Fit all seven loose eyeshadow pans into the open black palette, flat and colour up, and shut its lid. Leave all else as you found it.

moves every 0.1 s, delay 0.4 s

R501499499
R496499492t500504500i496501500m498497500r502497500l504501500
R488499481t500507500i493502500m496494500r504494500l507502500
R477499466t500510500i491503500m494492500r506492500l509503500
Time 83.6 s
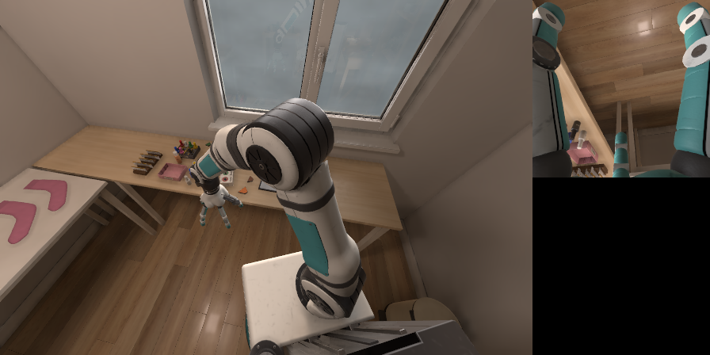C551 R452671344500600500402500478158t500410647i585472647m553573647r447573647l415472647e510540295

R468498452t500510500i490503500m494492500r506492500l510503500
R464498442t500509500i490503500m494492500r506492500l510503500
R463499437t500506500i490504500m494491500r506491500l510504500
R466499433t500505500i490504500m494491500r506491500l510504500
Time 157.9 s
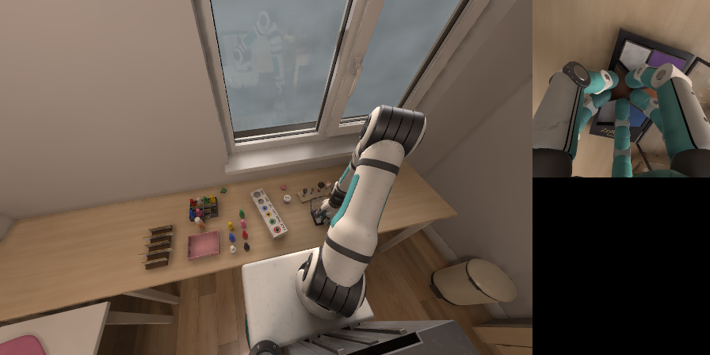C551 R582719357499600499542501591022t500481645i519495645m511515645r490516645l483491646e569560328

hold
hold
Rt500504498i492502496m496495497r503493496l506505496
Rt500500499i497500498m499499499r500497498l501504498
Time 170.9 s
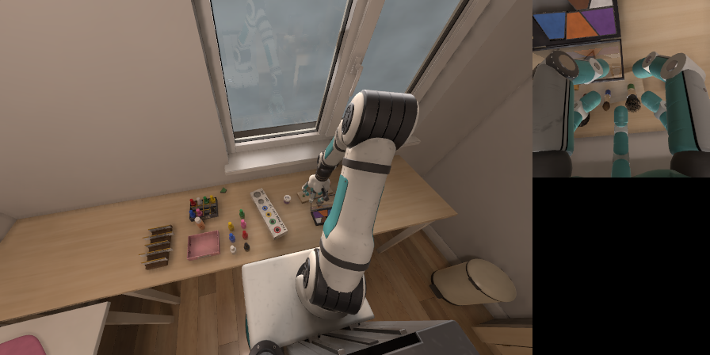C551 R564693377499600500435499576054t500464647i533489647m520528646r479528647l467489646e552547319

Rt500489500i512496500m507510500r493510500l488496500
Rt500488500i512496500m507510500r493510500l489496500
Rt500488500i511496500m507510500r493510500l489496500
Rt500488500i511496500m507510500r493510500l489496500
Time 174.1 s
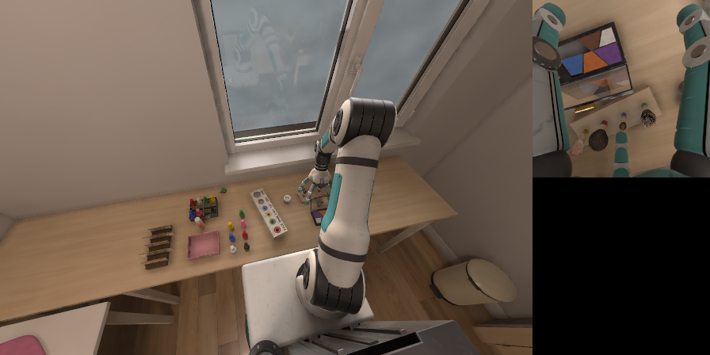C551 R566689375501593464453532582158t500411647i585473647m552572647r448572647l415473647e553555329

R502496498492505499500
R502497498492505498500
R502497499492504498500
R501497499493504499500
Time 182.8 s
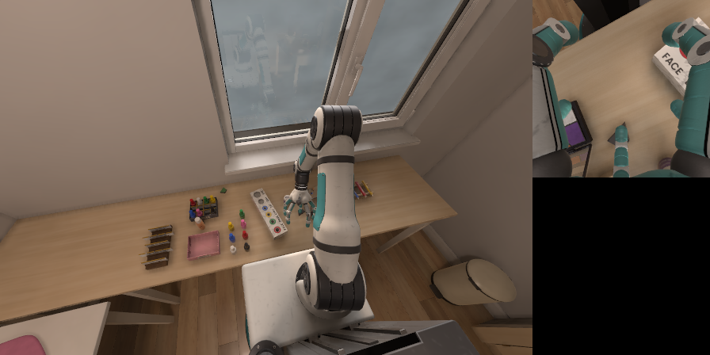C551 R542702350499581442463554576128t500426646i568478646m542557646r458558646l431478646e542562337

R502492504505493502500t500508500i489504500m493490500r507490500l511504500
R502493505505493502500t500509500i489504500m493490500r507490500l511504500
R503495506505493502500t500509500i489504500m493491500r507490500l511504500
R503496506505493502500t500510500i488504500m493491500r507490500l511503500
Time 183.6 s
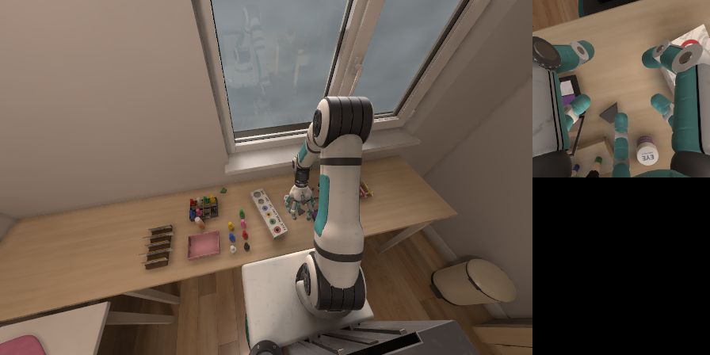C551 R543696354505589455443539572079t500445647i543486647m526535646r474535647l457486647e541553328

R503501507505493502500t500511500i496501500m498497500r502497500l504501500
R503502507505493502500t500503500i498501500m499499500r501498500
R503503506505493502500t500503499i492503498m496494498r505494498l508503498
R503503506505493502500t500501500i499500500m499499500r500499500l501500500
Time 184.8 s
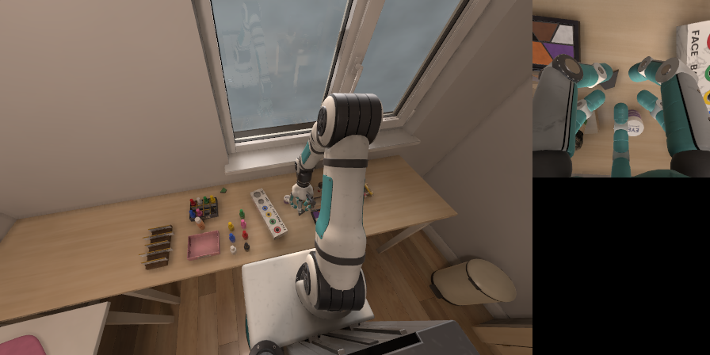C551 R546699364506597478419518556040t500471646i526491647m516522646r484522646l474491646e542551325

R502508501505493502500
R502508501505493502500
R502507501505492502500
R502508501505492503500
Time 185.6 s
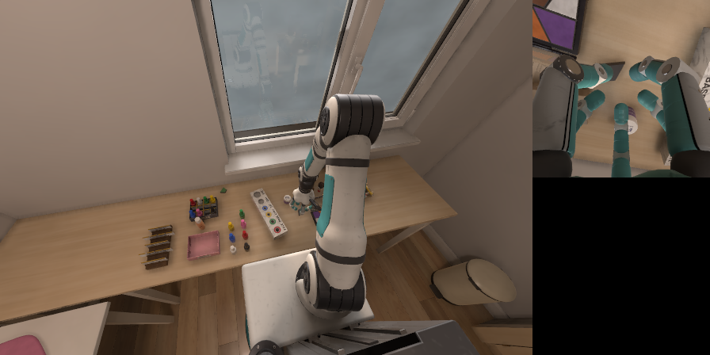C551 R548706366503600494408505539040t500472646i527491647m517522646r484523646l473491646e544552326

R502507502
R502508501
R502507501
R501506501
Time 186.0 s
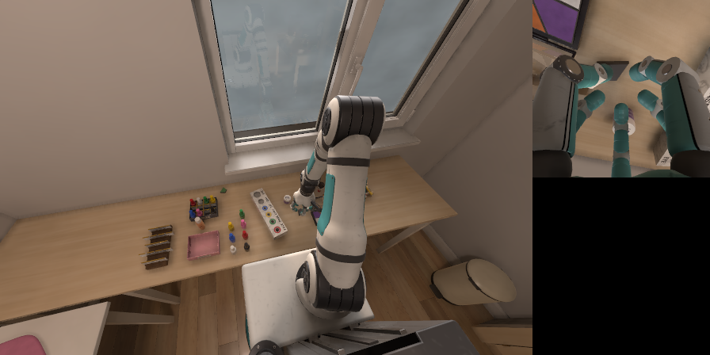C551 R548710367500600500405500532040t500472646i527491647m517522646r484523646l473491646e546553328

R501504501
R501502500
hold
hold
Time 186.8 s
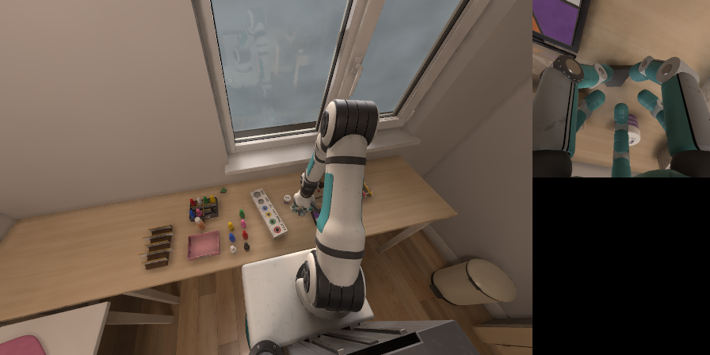C551 R549715369500600500405500532040t500472646i527491647m517522646r484523646l473491646e546557332

R502512501
R502510500
R502507500501499500500
R501505500
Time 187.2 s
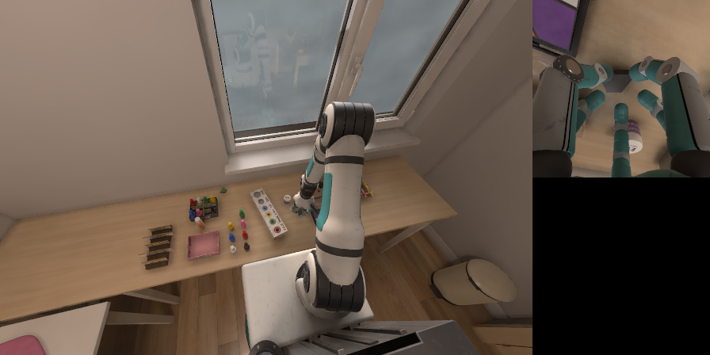C551 R550719369500600500405500532040t500472646i527491647m517522646r484523646l473491646e547560334

hold
hold
hold
Rt500503500i497501500m498498500r502497500l503501500
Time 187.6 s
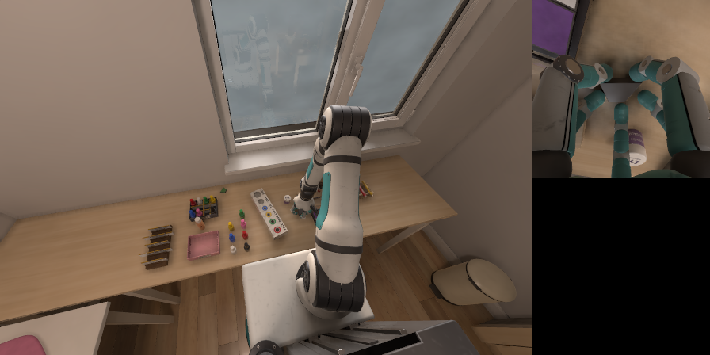C551 R550723369500600500405500531040t500472646i527491647m517522646r484523646l473491646e548563337

Rt500504500i496502500m497497500r503496500l504501500
Rt500504500l504501500
Rt500504500i496502500m497496500r503496500l505501500
Rt500504500i496501500m497496500r503496500l505502500
Rt500499500i499500500m497496500r500499500l500501500
R501501499t500502499i496501498m498497498r502496498l504501498
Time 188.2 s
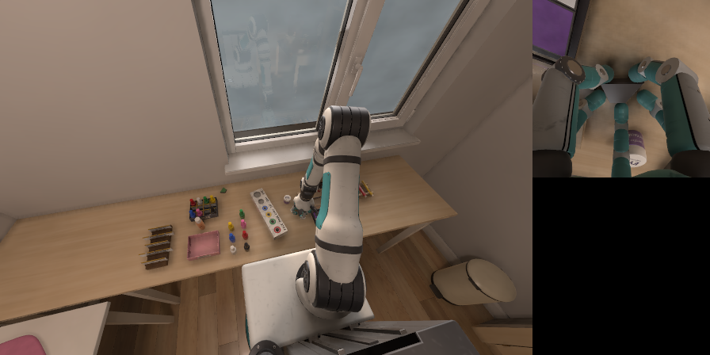C551 R550723370500600500405500531036t500474646i525492646m516521646r485521647l475492646e548564338

Rt500506497i492503496m496494496r505493496l508503496
R501500499r505493496
Ri493503497
R500497499l508502496
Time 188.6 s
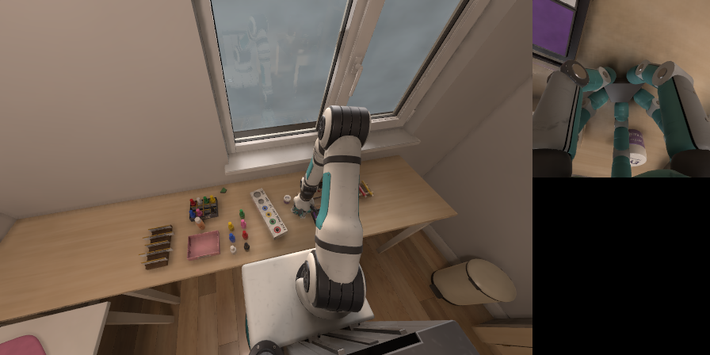C551 R550723370500600501405500531031t500476647i523492647m514519647r486519647l478493647e548564337

R500495499
R500492499
R501489499
R501489499
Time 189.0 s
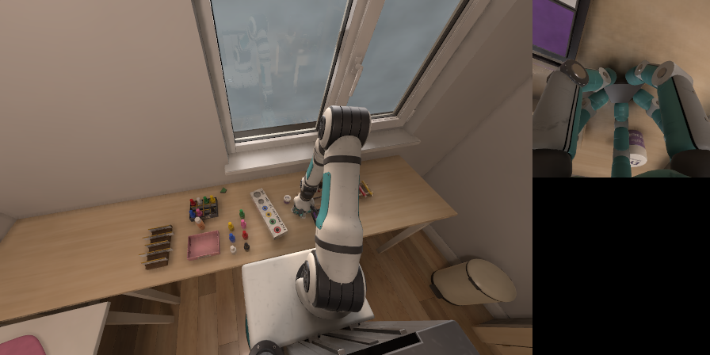C551 R550723370500600501405500531029t500477646i521492646m513518646r487519647l478493647e548564337

hold
Ri494504497m496495497
hold
hold
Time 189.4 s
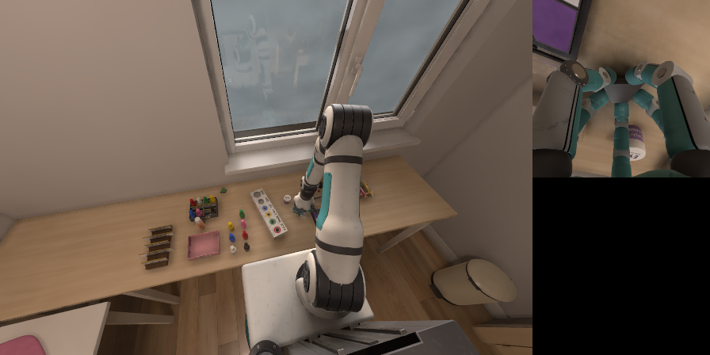C551 R550720370500600501405500531029t500477646i521492646m513518646r487519647l478493646e547561336

R500494500
R500487499
R500480499500501500500
R501475499500504500500
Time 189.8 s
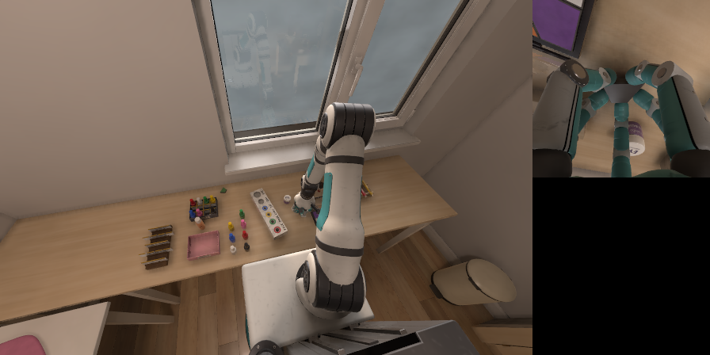C551 R550719369500600501405500531029t500477646i521492646m513518646r487519647l478493646e547560335

R501472499500513500500
R502471498500523500500
R504471496499529500500t500504498i495505497r503493496l508501497
R507472493499533500500
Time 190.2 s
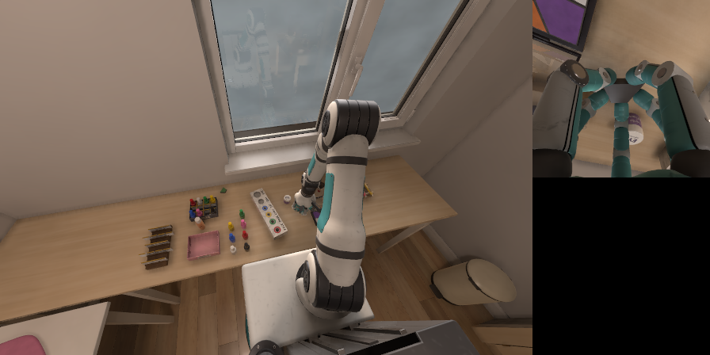C551 R550713370500600501405500532029t500477646i521492646m513518646r487519647l478493646e547557332

R511476488500535500500
R515480485500537500500
R519486481500539501500
R520492480500541500500
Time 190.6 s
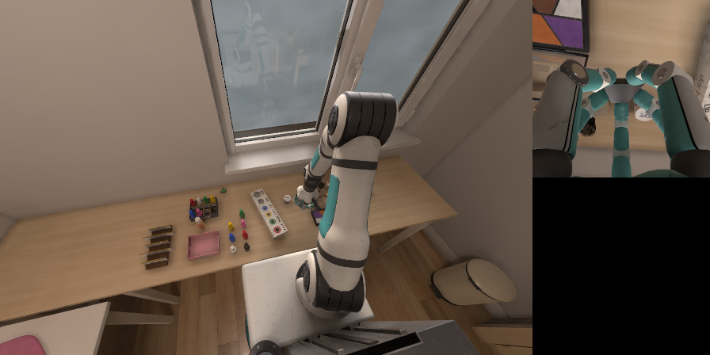C551 R552701369500600500422500562029t500477646i522493646m513518646r487518646l478493646e547549323

R521496479500542500500
R521498478500542500500
R521499478500543500500
R521500479500544500500
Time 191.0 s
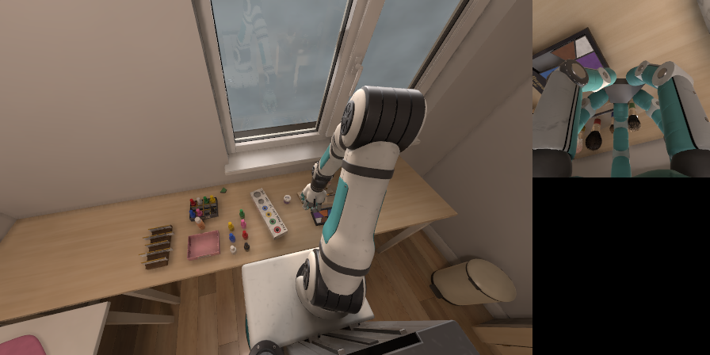C551 R558694362500600500467499594029t500477646i521493646m513518646r486518646l478492647e549543314

R521500479500545500500
R521499479499545500500i495504497m497494497r505494497l508503496
R522499478499544500500
R522499479500544500500
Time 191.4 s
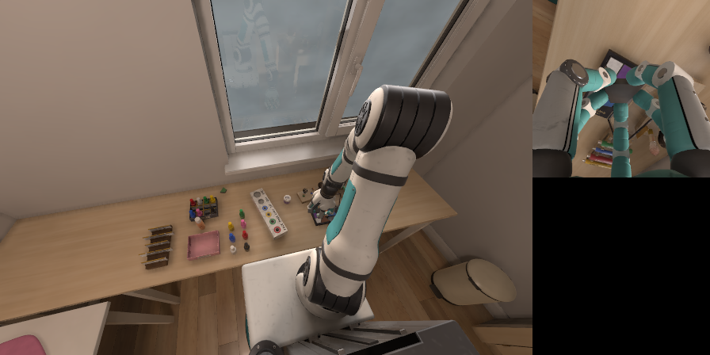C551 R567693353500600500529500596029t500477646i521493646m513518646r486518646l478492647e553540308

R523500481500543500500
R524500485500542499500
R525500493500541499500
R525501502500540500500
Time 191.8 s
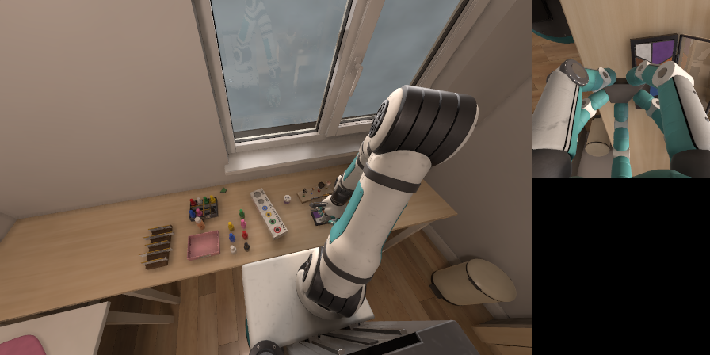C551 R576693345500600500581500558029t500477646i522493646m513518646r487519646l478493646e557539304

R520509508499538500500
R513519510499536500500
R507525508500534500500
R504527505500531500500
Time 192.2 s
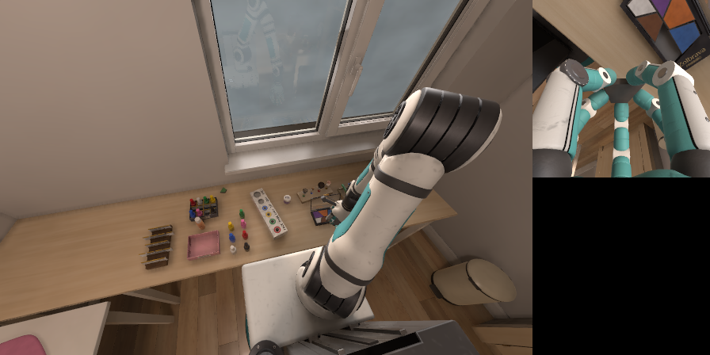C551 R586693340500600501600500500029t500478646i522493646m513518646r487519646l478493646e562539302

R501527501500525499500
R500526500500518499500
R500522500501510500500
R500517499
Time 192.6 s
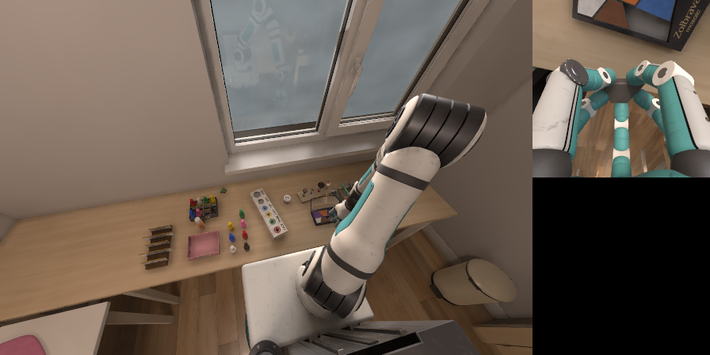C551 R591702344499600500587500450029t500478646i522493646m513518646r487519646l478493646e568545309

R500511498
R500507499
hold
hold
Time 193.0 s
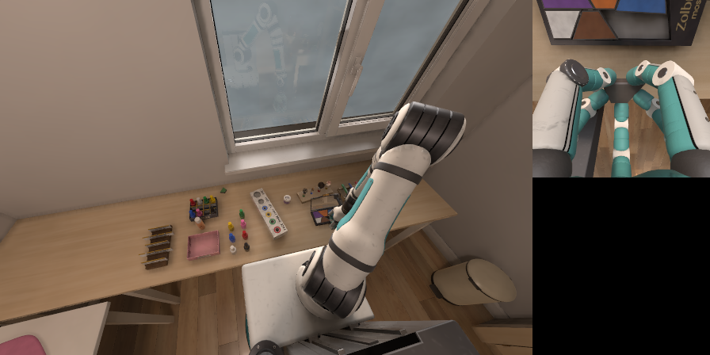C551 R591712344499600500573500432029t500478646i522493646m513518646r487519646l478493646e574552317

hold
hold
R500506500
R500512500
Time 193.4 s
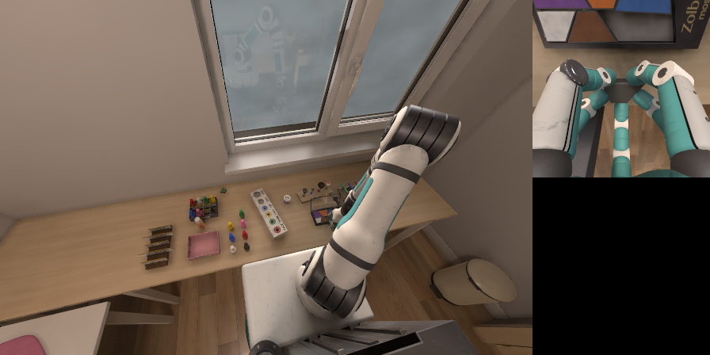C551 R591715344499600500573500432029t500478646i522493646m513518646r487519646l478493646e575555320

R500515499500500499500
R500513499
R499511499
R500507500t500503499i496503499m497495498r503495498l506502498
R500504500t500501499i499501499m499498499r501498499l502501499
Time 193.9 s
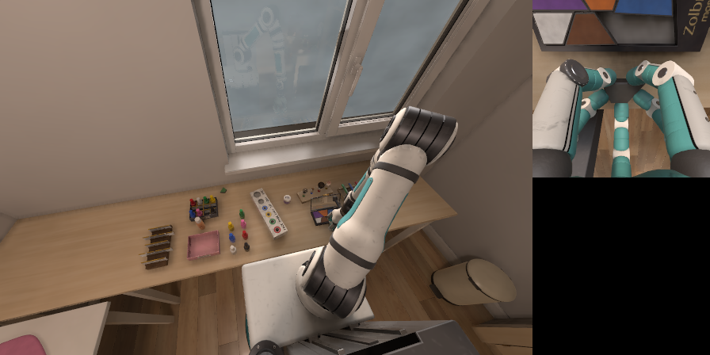C551 R592718344500600500573500432029t500478646i522493646m513518646r487519646l478493646e577557321

Rt500499500i501500500m500501500r500501500l499500500
hold
Rt500499500i501500500m501501500r499501500
Rt500499500i501500500l499499500
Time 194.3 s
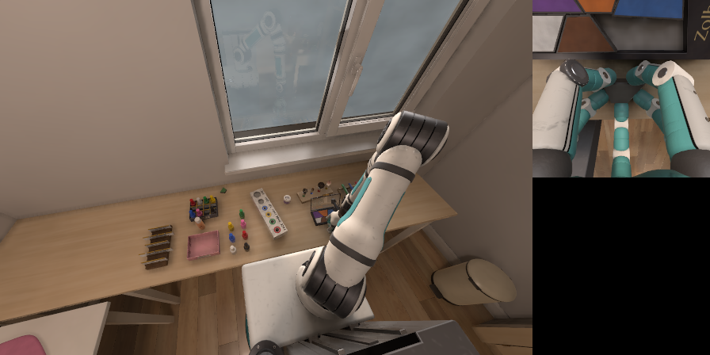C551 R591723344500600500573500432029t500477646i522493646m513518646r487519646l478493646e578561324

Rt500497500i503499500m502502500r498502500l497499500
R500499499
hold
Rt500499500m501501500r499501500
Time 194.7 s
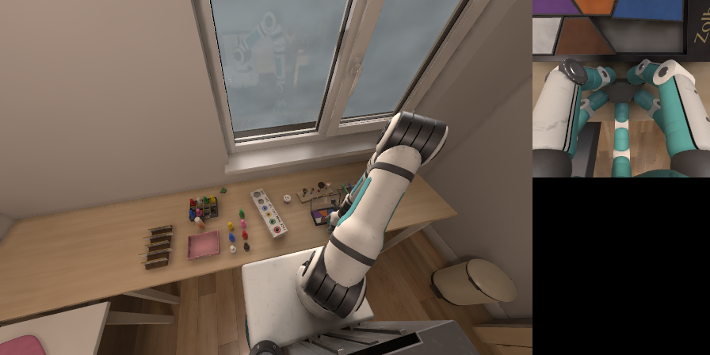C551 R592723344500600500573500432032t500476646i523492646m514520647r486520647l477493647e578561325

R500498499t500498500i502500500m501502500r499501500l498499500
R500491499t500497500i503499500m502503500r498502500l497499500
R500484499
R500481499
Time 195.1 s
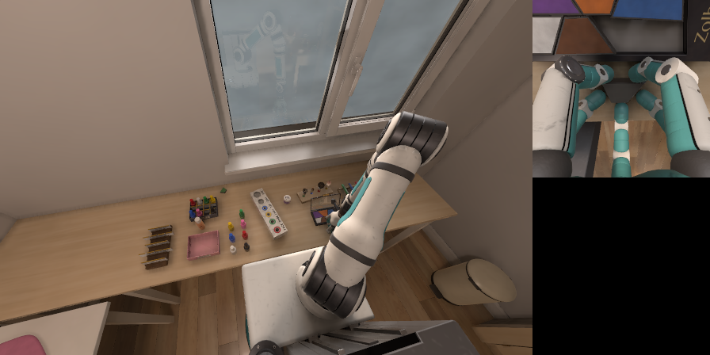C551 R592723344500600500573500432038t500473646i526491646m515522647r484522647l474492647e578561325

R499482499
R499485499
R500488499
hold
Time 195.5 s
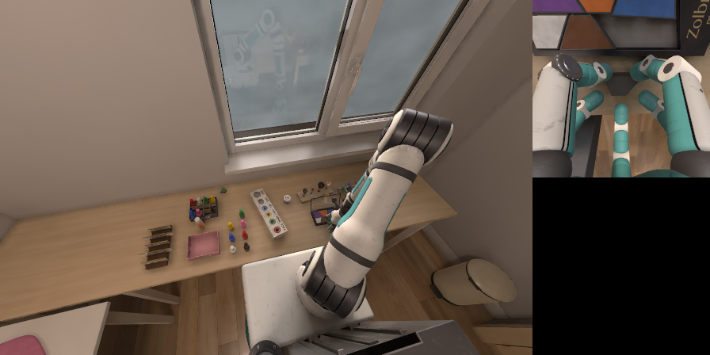C551 R592719344501600500573500432043t500471646i528491646m517524647r483524647l472491647e577559323

hold
hold
R500499500
hold
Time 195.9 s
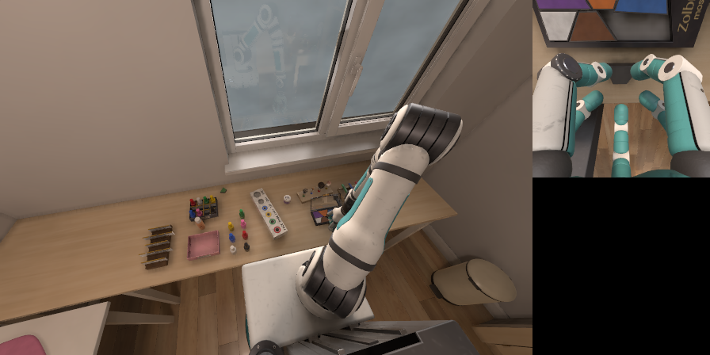C551 R592713344501600500573500432044t500470646i529491646m517525647r482524647l471491647e574554319

R500499499500495500500
R500499497500489500500
R500499496500482500500
R500499496500475500500
R501499495500468500500
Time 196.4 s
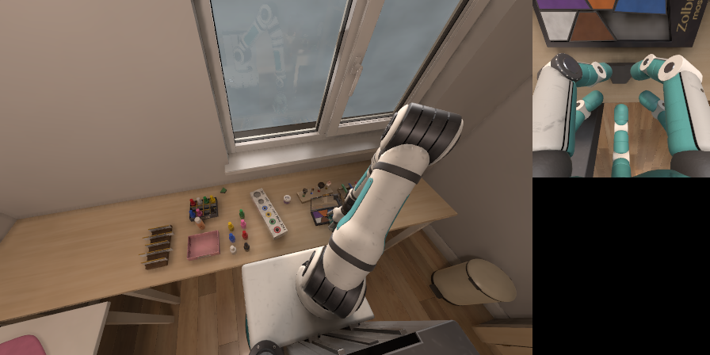C551 R592713344500600500574500433044t500470646i529491646m517525647r482524647l471491647e574553318

R501499495500464500500
R501499495500461500500
R501499495500460500500
R501499495500458500500
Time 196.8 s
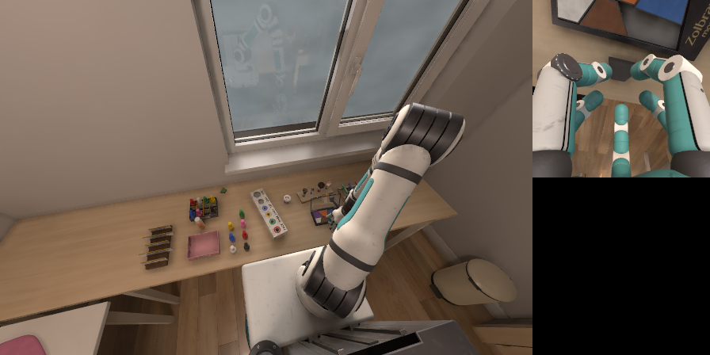C551 R592713343500600500591500458044t500470646i529491646m517525647r482524647l471491647e574553318

R501499495500457500500
R501500495500456500500
R500500495500456500500
R500499495500456500500
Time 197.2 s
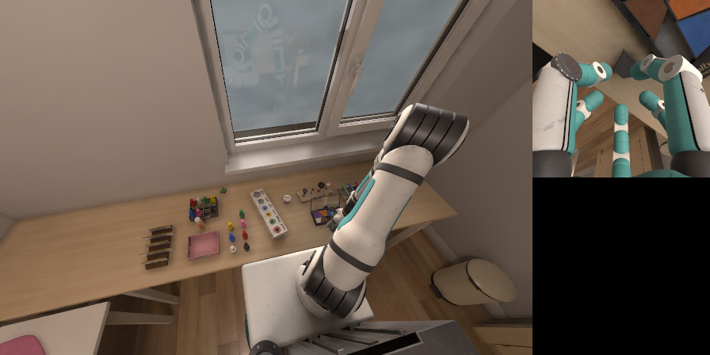C551 R592713341500600500599500514044t500470646i529491646m517525647r482524647l471491647e575553317

R500499495500457500500
R501499495500459500500
R501499495500461500500
R501499496500464500500
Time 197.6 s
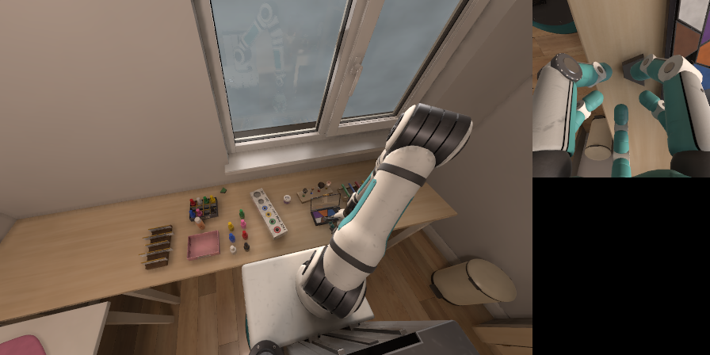C551 R593713339500600500571500571044t500470646i529491646m517525647r482524647l471491647e576553316

R501500496500468500500
R501500496500475500500
R500499496500482500500
R500499497500488500500
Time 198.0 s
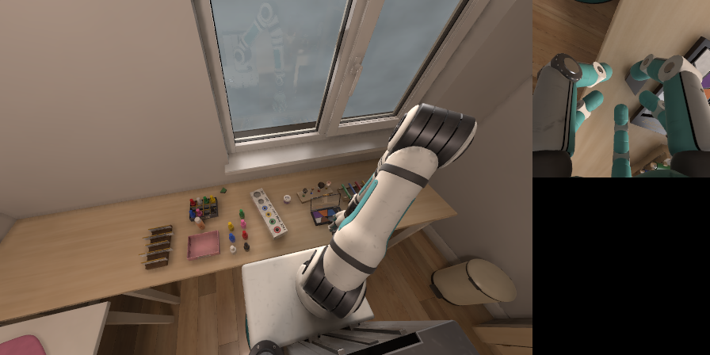C551 R593713338500600500519500598044t500470646i529491646m517525647r482524647l471491647e576552315

R500499498500493500500
R500499499500497500500
hold
hold
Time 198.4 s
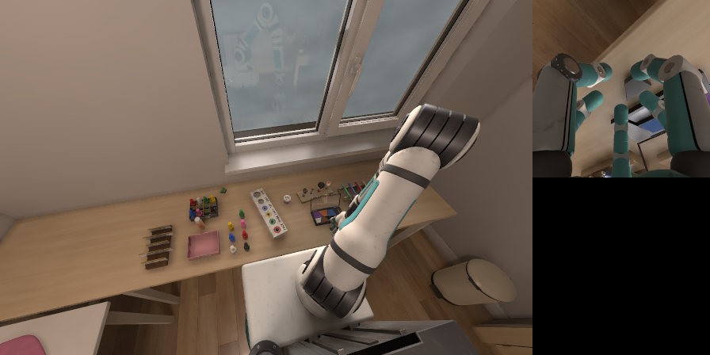C551 R593713336500600500485500599044t500470646i529491646m517525647r482524647l471491647e577552315

Rt500503501i500500501m500500501r500500501l500500501
Rt500516501i498502503m500499504r504496501l500502504
Rt500536496i502502508m498497506r504498506l503505506
Rt500546486i497505508m497496507r505498508l503507507
Rt500537485i496505505m496496505
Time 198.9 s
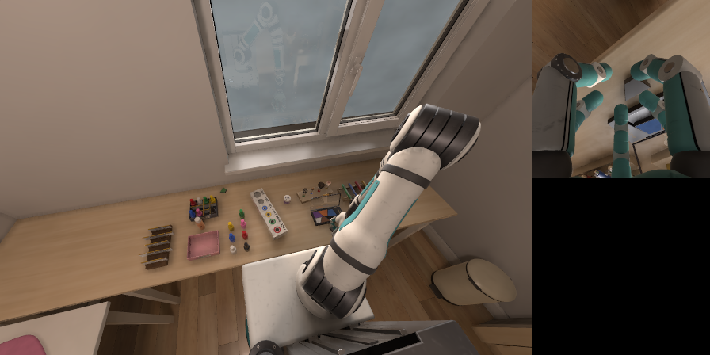C551 R593713336500600500481500598044t500470646i529491646m517525647r482524647l471491647e577552314

Rl503504502
Rt500508494
Rt500502498i497501499m498498499r501498499l503501499
Rt500495503i492501492m497495492r503495492l509501492
